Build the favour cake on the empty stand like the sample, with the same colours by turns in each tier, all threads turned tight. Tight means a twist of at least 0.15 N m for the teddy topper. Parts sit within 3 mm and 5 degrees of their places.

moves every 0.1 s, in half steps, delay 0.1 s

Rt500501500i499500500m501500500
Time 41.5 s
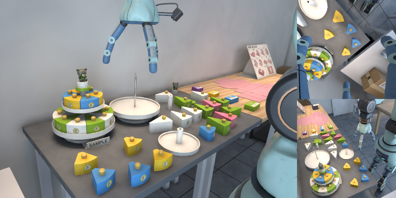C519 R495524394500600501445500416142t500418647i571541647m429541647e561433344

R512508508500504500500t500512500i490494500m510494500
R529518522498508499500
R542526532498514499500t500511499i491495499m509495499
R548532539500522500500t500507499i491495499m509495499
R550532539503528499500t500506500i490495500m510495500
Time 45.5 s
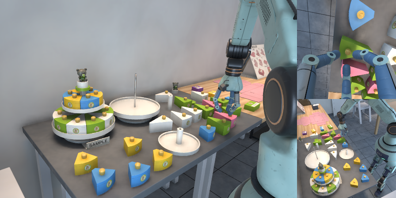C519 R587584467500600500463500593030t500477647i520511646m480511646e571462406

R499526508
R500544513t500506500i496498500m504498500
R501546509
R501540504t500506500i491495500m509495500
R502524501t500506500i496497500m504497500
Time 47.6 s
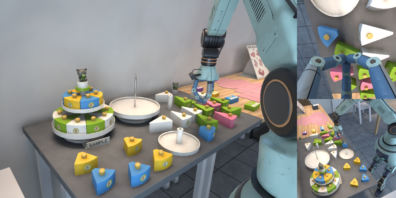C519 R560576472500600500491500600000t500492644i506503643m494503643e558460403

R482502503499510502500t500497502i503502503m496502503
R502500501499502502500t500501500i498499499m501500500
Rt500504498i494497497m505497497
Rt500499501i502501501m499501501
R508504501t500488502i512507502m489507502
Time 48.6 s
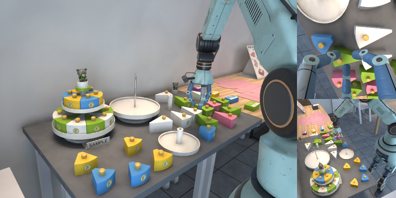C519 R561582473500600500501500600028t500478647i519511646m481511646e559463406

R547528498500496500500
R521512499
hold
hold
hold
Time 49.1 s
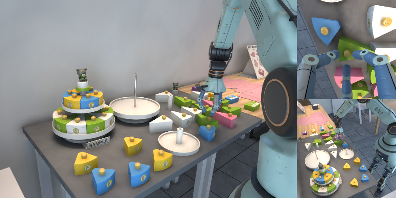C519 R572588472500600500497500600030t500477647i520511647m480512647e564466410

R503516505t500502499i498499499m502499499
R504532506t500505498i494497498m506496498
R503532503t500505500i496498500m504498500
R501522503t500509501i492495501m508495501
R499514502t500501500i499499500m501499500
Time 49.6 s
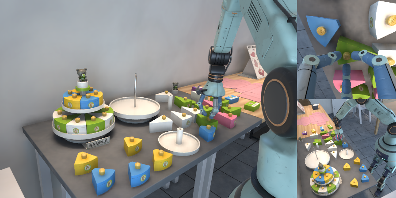C519 R573593473500600499497501600021t500481646i516509645m484509646e564469412

R500508500t500506498i493495497m508495497
R500504500t500502499i498499499m502499499
Rt500506499i494497498m506497498
Rt500508497i491495496m509495496
Rt500509496i489494494m511494494
R500498500t500510495i488493493m512492493
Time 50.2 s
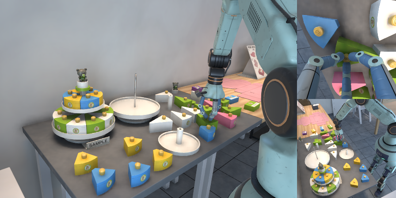C519 R573595473500600500497500600011t500486646i511507646m488507646e564471413

R500482500i488493493m513492493
R500462500t500507497i491495496m509494495
R496442499t500501500i497499499m504498499
R489432501500502500500t500502500i496498499m504498499
R465444504500506500500t500495502i505503503m495503503
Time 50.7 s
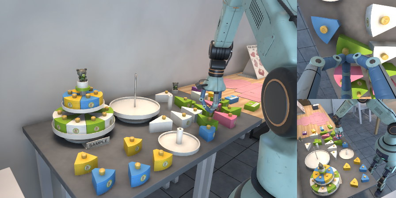C519 R572585473500600500497500600000t500491644i506503643m493503644e564466409

R465470504500506500500t500500501i500500501m501500500
Rt500497502i503502502m498502502
Rt500502499i498499499m503499499
Rt500496501i505503502m495503502
R507512498500502500500t500488501i512507502m488507502
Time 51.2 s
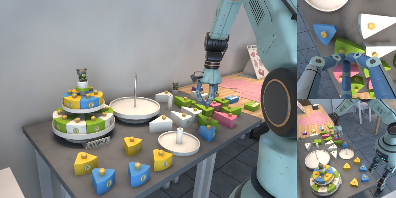C519 R567579474500600500500500600003t500489645i508504645m492504645e561463406

R518528497500506500500m488507501
R524538497500508500500
R526540498500506500500m496502500
R518528497500504500500
hold
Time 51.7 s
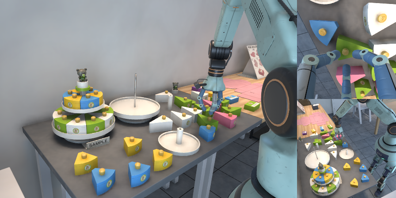C519 R573588473500600500505500600029t500477647i520511647m481511646e564466409

hold
R500516500t500503500i497499500m502499500
R501532498t500503499i495498498m503498499
R501532498t500507498i491495496m508495497
R500524500t500505500i495497500m504498500
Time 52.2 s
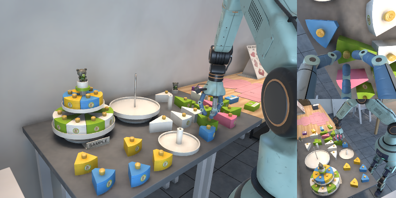C519 R573592473500600500506500600024t500480646i517510646m482510646e564468411

R500514500m503499501
R500508500t500503501i499499502m501499502
Rt500504500i497498500m503498500
Rt500501499i498499499m501499499
Rt500504497i493496496m506497496
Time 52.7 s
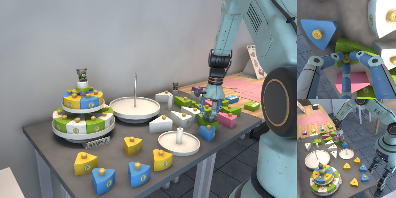C519 R573595473500600500506500600014t500485647i513508647m486508647e564471413

Rt500508495i488493493m511494493
R500498500t500510495i487492492m513493493
R500480500
R500460500i488493493
R498440499
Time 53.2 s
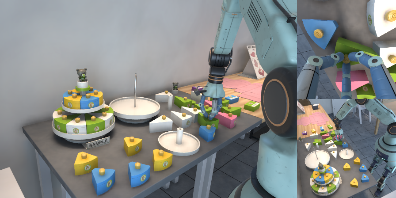C519 R573592473500600500506500600012t500486645i512507646m487507645e564470412

R489432501500502500500
R461440502500508500500
R429456504498514499500
R401472508498524499500
R385486511500532500500
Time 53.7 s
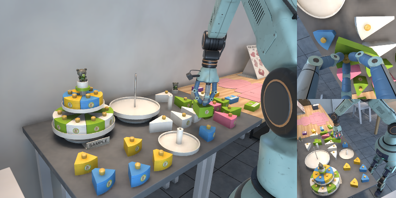C519 R562577474500600500514500599012t500486645i512507646m487507645e560462405

R379494509500540500500
R377498509500544500500
R379500509500546500500
R379500509502548501500
R377500509502548501500
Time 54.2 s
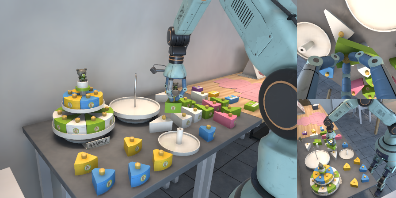C519 R528576476501600500551500586012t500486645i512507646m487507645e545466405

R375500510500548500500
R379502511499544502500
R379502509501540503500
R382504508502532501500
R390508509500524500500
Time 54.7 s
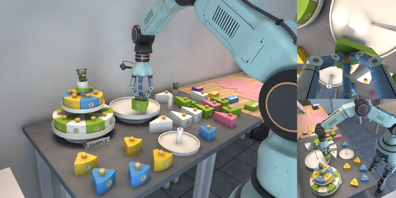C519 R494576478500600500582500558012t500486645i512507646m487507645e530477407

R414514506
R444516505501504503500
R472510502
hold
hold
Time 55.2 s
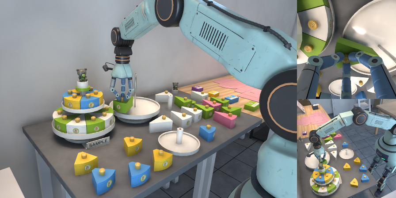C519 R477579479500600500586500551012t500486645i512507646m487507645e521490409

Rm511493494
R499500502
R503502509502498501500
R510506516504496501500
R510506516
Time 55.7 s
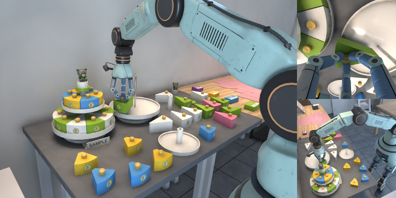C519 R478580481500600501586500552012t500486645i511507646m487507645e521490409

R505508512
R502516507
R502522501t500507497i491494495m508495496
R500518500t500502499i497498499m503498499
R500508500t500499500i501501500m499501500
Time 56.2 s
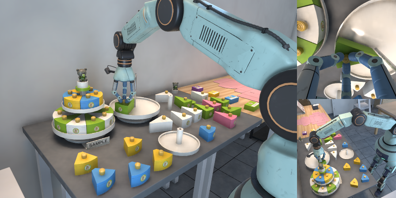C519 R479584483499600502585500552012t500486645i512507646m487507646e521493411

R500504500t500497500i503502500m497502500
Rt500497500
hold
Ri503502500
R500496500t500498500m499501500
R501480498498498499500t500498501m499501501
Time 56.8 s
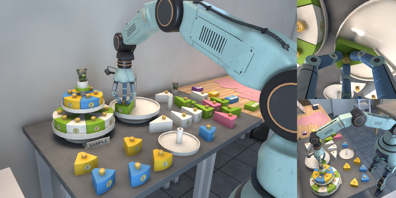C519 R479584483499600502585500552019t500482646i515509646m484509646e521493411

R501464490496498499500i502501501m499501501
R503462463498496499500m499501501
R508470431498494499500
R510476402500488500500
R510484385500482500500t500494500i505503500m495503500
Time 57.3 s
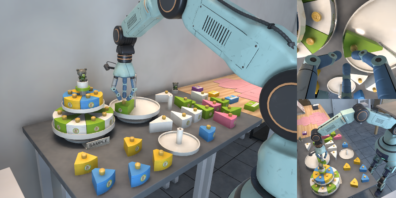C519 R480577475500600500583500555024t500480647i518510647m483510647e522482406

R501486379498480499500t500492500i507504500m493504500
R490488375498478499500
R475488383499478497500
R459488386499478497500
R448490393498480499500
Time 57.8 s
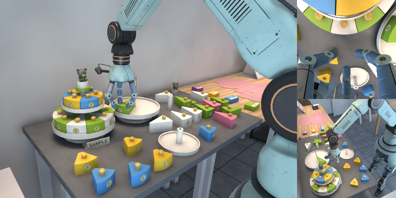C519 R478573442500600501571500570039t500472647i524514647m476514647e524461387

R443490402498484499500
R451492417498490499500
R463494438
R481498467
R492498491
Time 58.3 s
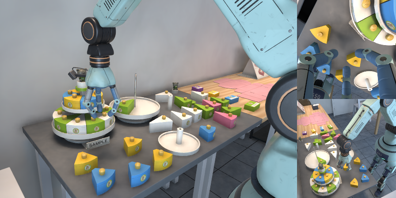C519 R466571417500600501562499578040t500472647i524514647m476514647e520456375

hold
hold
hold
B500498499
B501495498
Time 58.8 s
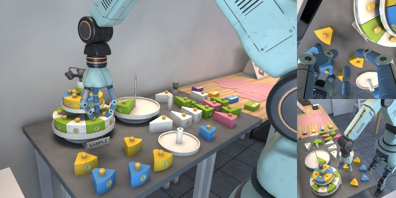C519 R465570416500600500562500578040t500472647i524514647m476514647e520456374

R502500501 B502492497
B503489496
B503486495
B503483494
B504480493
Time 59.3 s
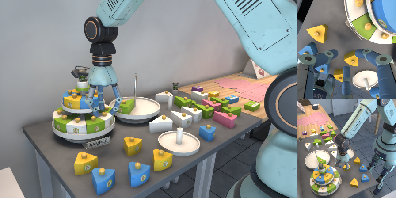C519 R468570423500600500564500577040t500472647i524514647m476514647e522456379

B505477492
B505474490
B506471489
B506470489
B507468489
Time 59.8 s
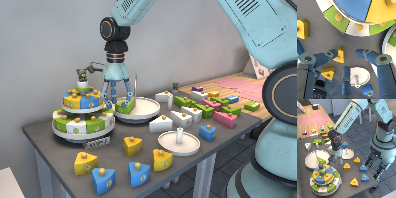C519 R476570440500600500566500575040t500472647i524514647m476514647e529456393

B507466488
B507464487
B507463486
B507462486
B508461486
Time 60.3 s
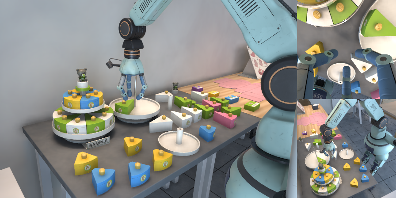C519 R489570462500600500570500571040t500472647i524514647m476514647e539456413

B508461486
B508462486
B507462486
B507462486
B507463486
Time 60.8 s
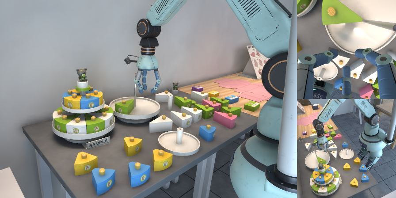C519 R504570486500600500574500568040t500472647i524514647m476514647e551456434

B508463487
B508465487
B507467488
B506468488
B506470489
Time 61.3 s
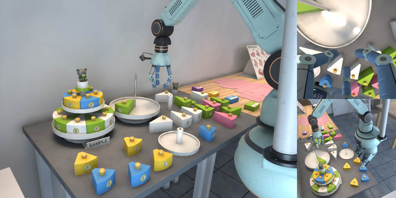C519 R519570507500600500577500564040t500472647i524514647m476514647e563456453

B505473490
B505475491
B505477492
B504480493
B503484494
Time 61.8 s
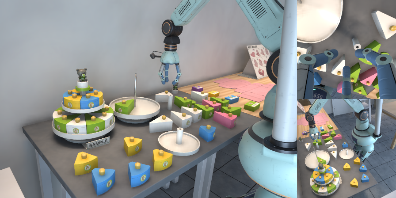C519 R530570522500600500579500561040t500472647i524514647m476514647e573456467

B503487495
B502490496
B501493498
hold
hold
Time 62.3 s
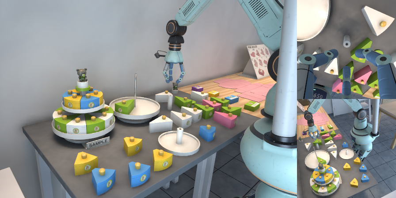C519 R535570528500600500580500560040t500472647i524514647m476514647e578456473

hold
hold
hold
R502528501500496500500
R502556501500490500500
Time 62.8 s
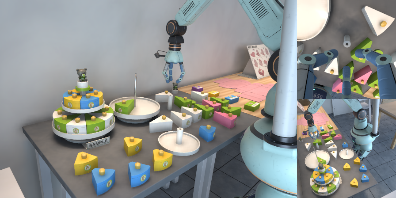C519 R535571528500600500580500560040t500472647i525514647m476514647e578456473

R503566503500488500500
R503558503500490500500
R503536499
R501512498
hold
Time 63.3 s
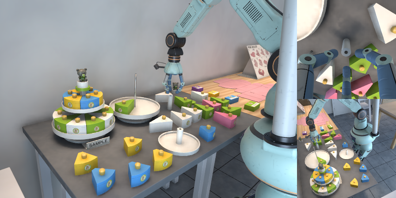C519 R536585528501600500575500566040t500472647i525514647m476514647e574462479

hold
R497516501
R495532503t500505500i495497500m505497500
R496536501
R498528499t500501500i499499500m501499500
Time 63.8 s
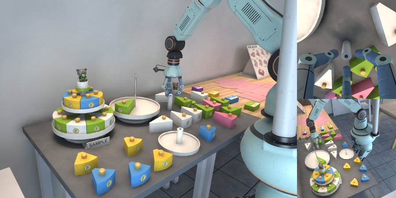C519 R535589528501600500575500566036t500474647i523513647m478513647e573464480

R500516500t500505499i494496498m506496498
R500506500501498503500t500501500i499499500m501499500
R500500500t500502500
R500500500500500500500t500504500i497498500m503498500
Ri496498500m504498500
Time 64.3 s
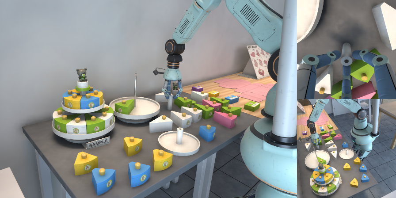C519 R535592528500600500574500567028t500478647i519511647m481511647e572466481

R500500500t500505500m505498500
Rt500504500i496498500m504498500
Rt500503499i495497498m505497498
Rt500507496i490494494m510494494
Rt500510495i487493492m513492492
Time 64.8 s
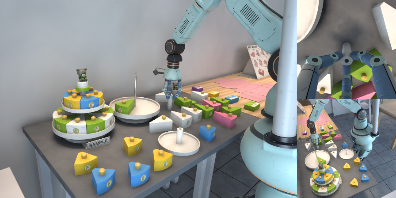C519 R535592528500600500575500567019t500482647i516509647m485509647e572466481

Rt500509495m512493493
Rt500509495
Rm512494493
hold
R500496500t500509496
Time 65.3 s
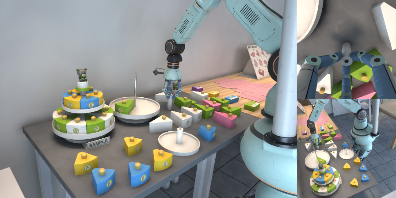C519 R535592528500600500575500567017t500483645i515508646m486508646e572466481

R500480500
R497456497
R484428491
R470408482
R453398470t500510495i486492492m514493492
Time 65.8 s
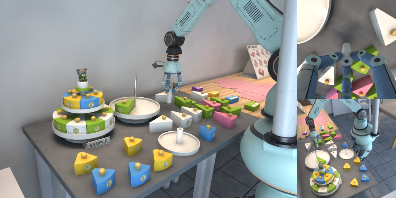C519 R533580527500600500575500567017t500483645i515508646m486508646e574462478

R440402459t500511495
R427410453
R421418451i485492492
R420420449
R420424449
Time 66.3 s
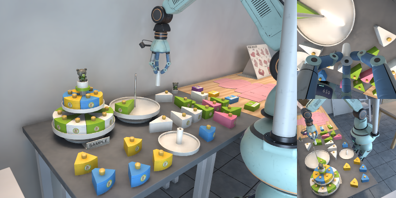C519 R514555515500600500575500567017t500483645i515508646m486508645e574453465

R420426449
R425430453
R437442461
R455458471
R477478486
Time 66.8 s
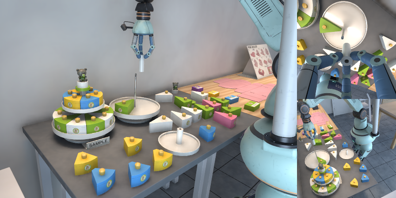C519 R495536502500600500575500567017t500483645i515508646m486508645e568454459

R493494496
hold
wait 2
R497504501
R495508503501500503500
R493508502
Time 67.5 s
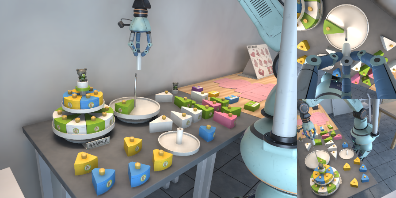C519 R493535501500600500575500567017t500483645i515508646m486508645e567455459

R494506500
R491508501
R493508502
R493508502
R493508502
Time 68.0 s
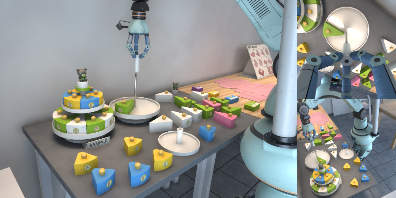C519 R491537501499600500575501567017t500483645i515508646m486508645e565456459

R496510501
R498510499
R500510500
R500510500
R500510500
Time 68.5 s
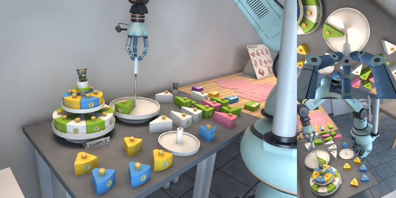C519 R490540501499600501575501567017t500483645i515508646m486508645e564457460

R500510500
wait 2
R500500500
hold
R500502500
R500512500
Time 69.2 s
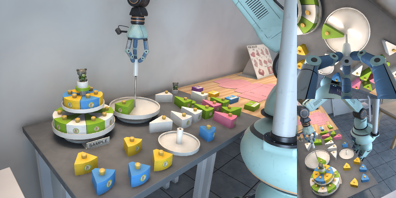C519 R490542501499600501575501567017t500483645i515508646m486508645e564458460

R500524500m513493493
R500538500
R500550500
R502558501
R500564500
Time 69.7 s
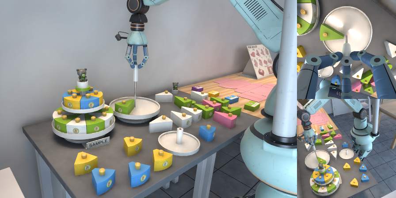C519 R490550501499600500575501567017t500483645i515508646m486508645e562459461

R501566498
R500566500
R500566500
R500564500
R500562500
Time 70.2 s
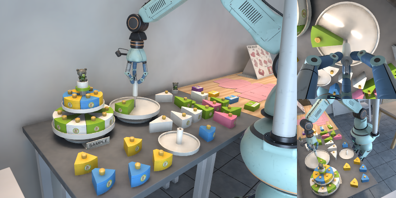C519 R490568501499600500575501567017t500483645i515508646m486508645e557465464

R500552500
R500538500
R500524500t500508497i488494494m510494495
R500512500t500503499i496498498m503498498
R500506500t500499500i501500500m499501500
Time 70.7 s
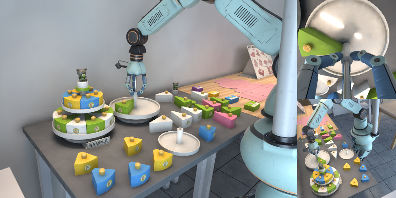C519 R490581501499600500575501567017t500483645i515508646m486508646e554470466

Rt500497500i503501500m498502500
R501506498t500495500i504502500m496502500
Rt500493500i506504500m494504500
hold
Ri503502501
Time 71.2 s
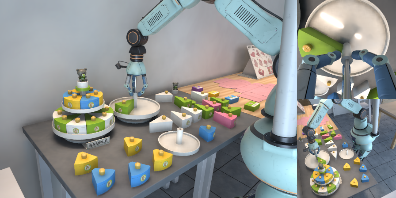C519 R490581501498600501575501567027t500478646i519511646m482510646e554470466

R500486500501500498500t500499501m498501501
R500458500499500497500
R500424500
R502400501
R500402500
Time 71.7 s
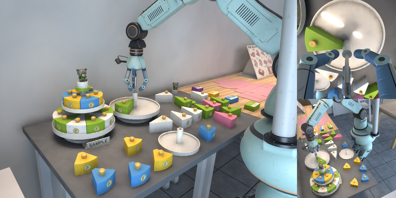C519 R490572501499600500575500567035t500474647i522513647m477513647e556467464

R500418500
R508452496501498498500
R520484492501494498500t500503500i498499500m503499500
R543512484500482500500t500504498i495497498m505497498
R564532477498466499500t500502500i498499500m502499500
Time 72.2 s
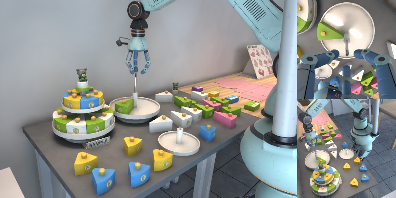C519 R492554500500600500573500568034t500475647i522513647m478513647e562459461

R581546469498448499500
R591556466500434500500
R591558466500430500500
R590558468500428500500
R588558468500428500500
